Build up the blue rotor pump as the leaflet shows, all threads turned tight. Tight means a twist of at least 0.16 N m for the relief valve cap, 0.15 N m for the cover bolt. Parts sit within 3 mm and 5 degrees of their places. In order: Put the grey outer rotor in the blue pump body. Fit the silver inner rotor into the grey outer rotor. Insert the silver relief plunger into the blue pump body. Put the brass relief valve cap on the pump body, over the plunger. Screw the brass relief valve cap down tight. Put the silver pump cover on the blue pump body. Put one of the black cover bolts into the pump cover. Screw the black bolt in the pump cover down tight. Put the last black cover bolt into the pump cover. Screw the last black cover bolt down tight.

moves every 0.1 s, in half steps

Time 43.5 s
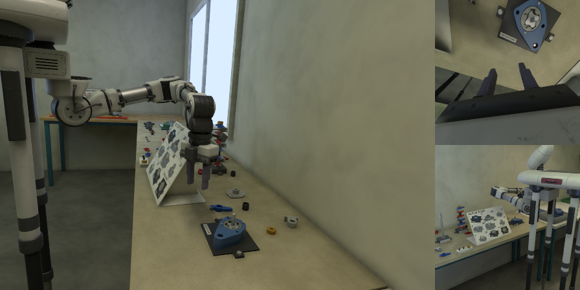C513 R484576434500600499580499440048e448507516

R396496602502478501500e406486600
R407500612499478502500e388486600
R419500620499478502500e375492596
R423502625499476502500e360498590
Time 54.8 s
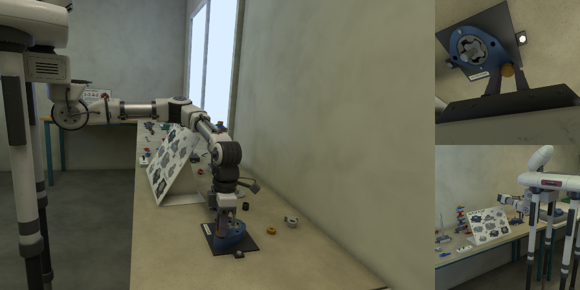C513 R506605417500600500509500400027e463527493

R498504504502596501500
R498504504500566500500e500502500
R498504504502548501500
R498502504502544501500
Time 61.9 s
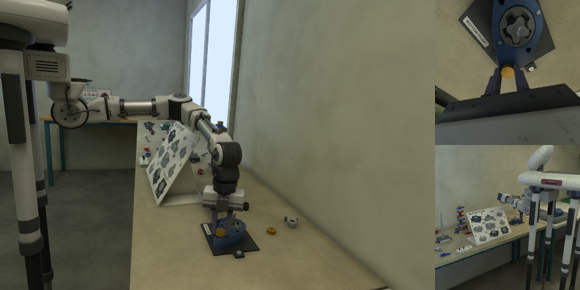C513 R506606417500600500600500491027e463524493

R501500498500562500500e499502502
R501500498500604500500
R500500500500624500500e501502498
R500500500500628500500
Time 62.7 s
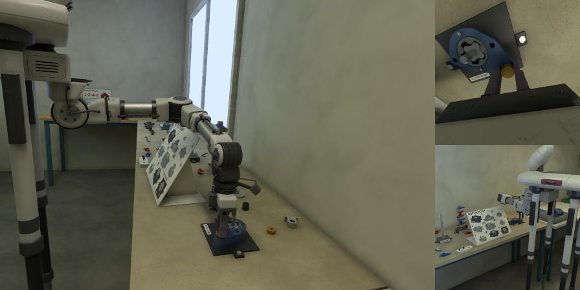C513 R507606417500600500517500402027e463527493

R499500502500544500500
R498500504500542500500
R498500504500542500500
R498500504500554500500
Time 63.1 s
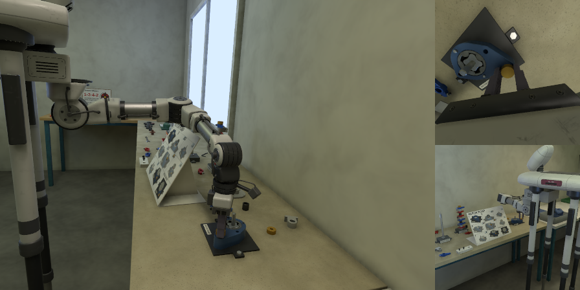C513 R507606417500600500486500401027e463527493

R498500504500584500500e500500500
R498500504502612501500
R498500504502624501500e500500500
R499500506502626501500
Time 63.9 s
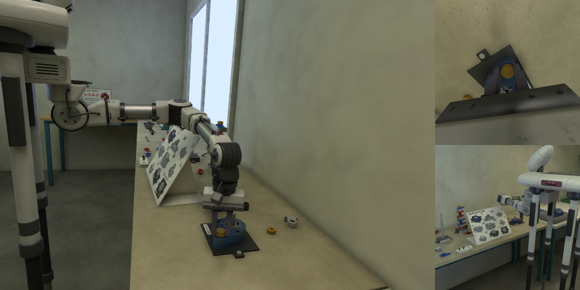C513 R506606417500600500400500506027e463529493

R501500507502544501500
R502500505502542501500
R504500506503540499500
R504500506501552498500e499496502
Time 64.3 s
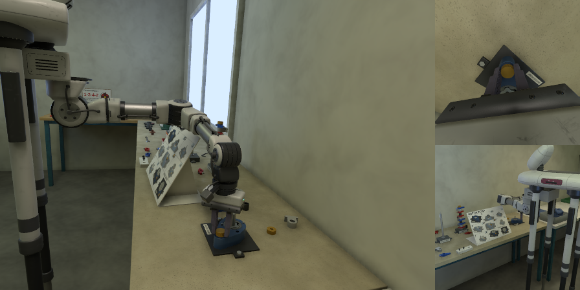C513 R506606417500600500407500536027e463529493

R504500506501584498500
R504500506501612498500e500496500
R504500506501624498500
R504500506501626498500e500498500
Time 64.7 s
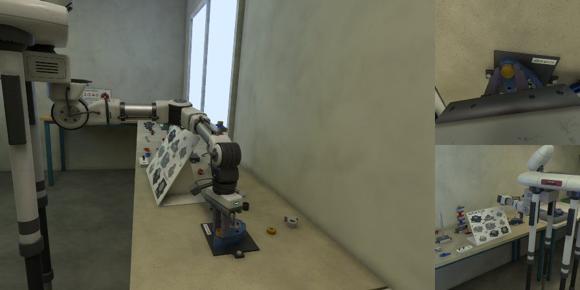C513 R506606417500600500450500587027e462529493

R504500505501626498500
R504500505501628498500e501500503
R505500503501628498500
R505500503501608498500e500500500
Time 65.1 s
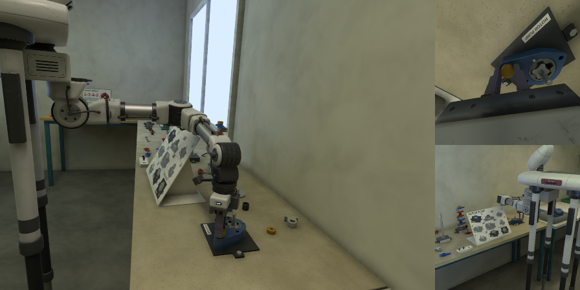C513 R506606417500600500535500594027e462530494

R505500503500564500500
hold
hold
hold
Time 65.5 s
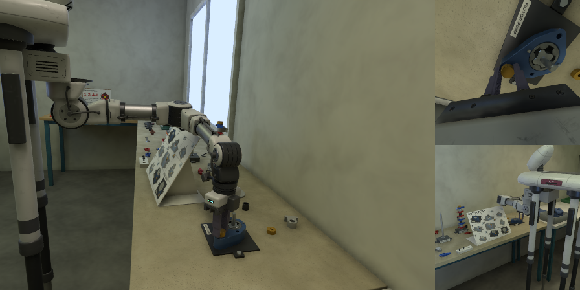C513 R506606417499600500560500580027e462530494

R500500500500500500500
hold
hold
hold
R500500500500500500510
R500500500500500500507
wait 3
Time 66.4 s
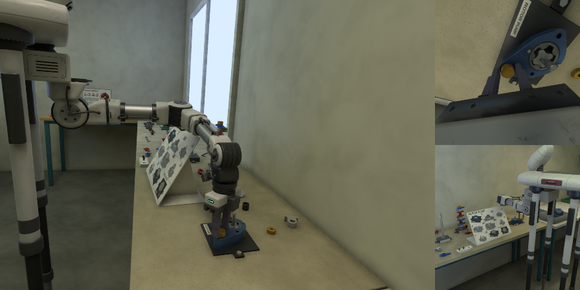C513 R506606417499600500560500580034e462530494

hold
R500500500500488500500
R502500501499444497500
R504500500499400497500e498496504
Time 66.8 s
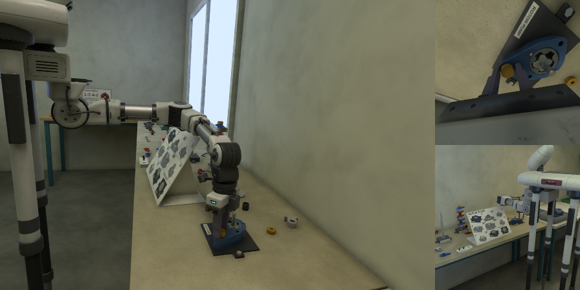C513 R506606417500600500548500588034e462531494

R504500502500378500500
R502500501500374500500e502496496
R500502500500372500500
R500500500500372500500
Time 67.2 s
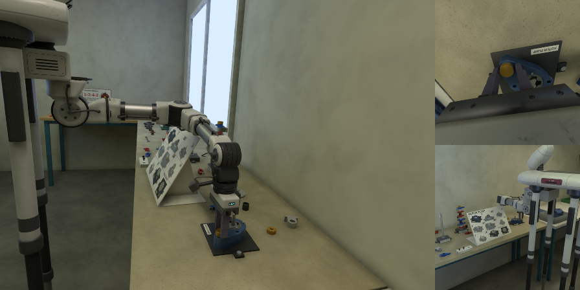C513 R506606417500600500455500590034e462530494

R500500500500372500500
R500500500500372500500
R498500499500372500500
R498500499500372500500
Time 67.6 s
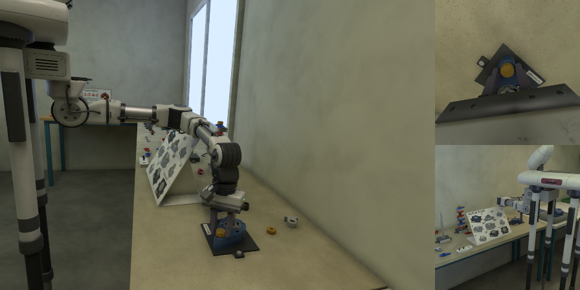C513 R506606417500600500403500523034e462534494

R500500500500374500500
R500502500502374501500
R500500500500372500500
R501498498500372500500
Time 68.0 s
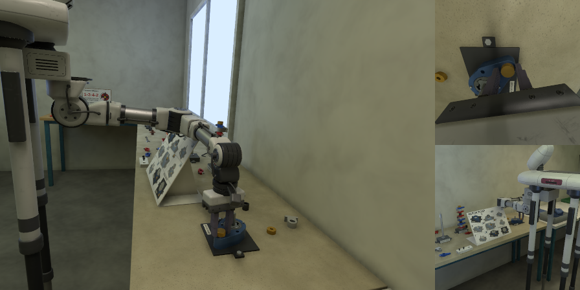C513 R506606417500600500420500440034e462537494

R500500500500372500500
R500500500500372500500
R500500500500372500500
R500500500500372500500
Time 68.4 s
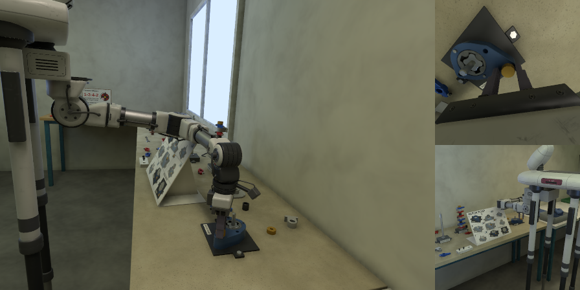C513 R506606417500600500495500400034e462541494

R500500500500372500500
R500502500500374500500
R500500500500374500500
R500500500500372500500e510408498
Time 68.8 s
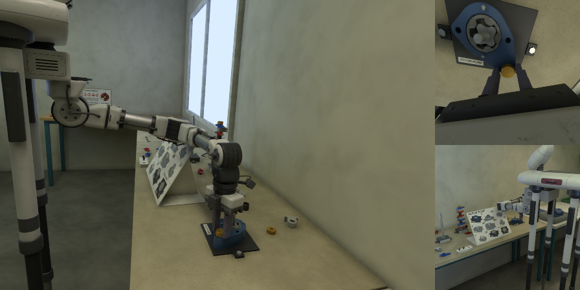C513 R506606417500600500573500432034e461546494

R500500500500372500500
R503496504501380498500
R498500499499424502500
R502500501500470500500
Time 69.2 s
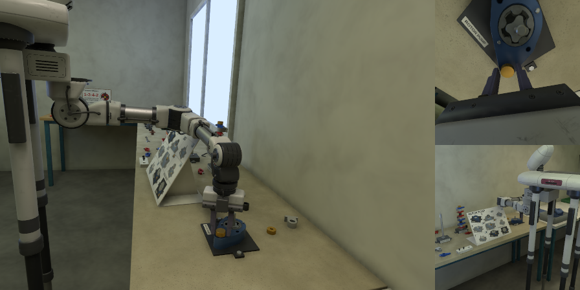C513 R506606417500600500600500491034e462534494

hold
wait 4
R500500500500500500466
hold
hold
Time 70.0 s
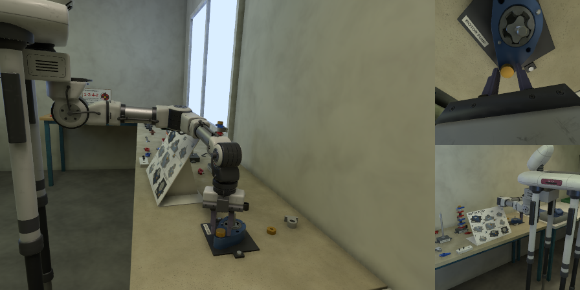C513 R506606417500600500600500491034e462534494

hold
hold
hold
hold
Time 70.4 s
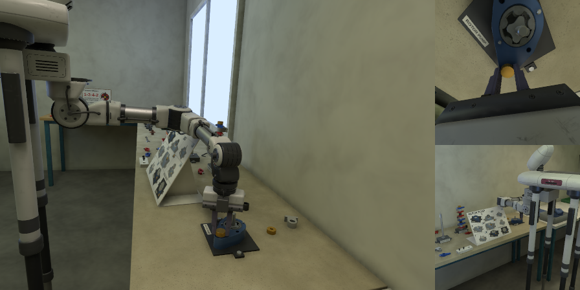C513 R506606417500600500600500491027e462534494

R500500500500530500500
R500500500500578500500
R500500500500614500500
R500500500500626500500
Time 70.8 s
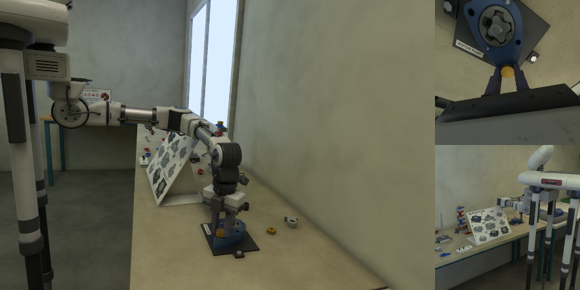C513 R506606417500600500581500441027e462535494

R500500500500626500500
R500500500500626500500
R500500500500608500500
R499500502500578500500
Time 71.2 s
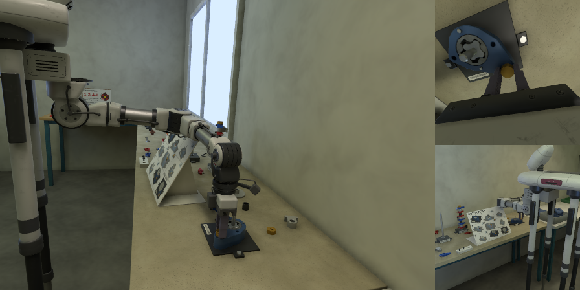C513 R506606417500600500515500401027e462537494

R499500502500552500500
R499500502500542500500
R499500502500542500500
R499500502500542500500
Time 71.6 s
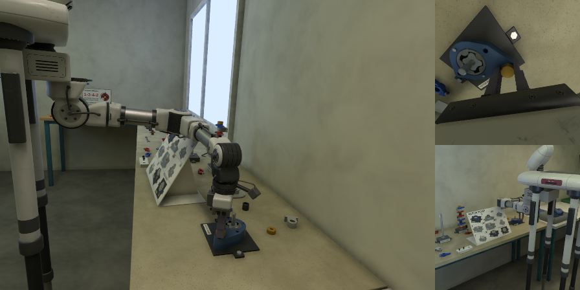C513 R506606417500600500484500401027e462538494

R499500502500562500500
R499500502500594500500
R499500502502618501500
R499500502502626501500
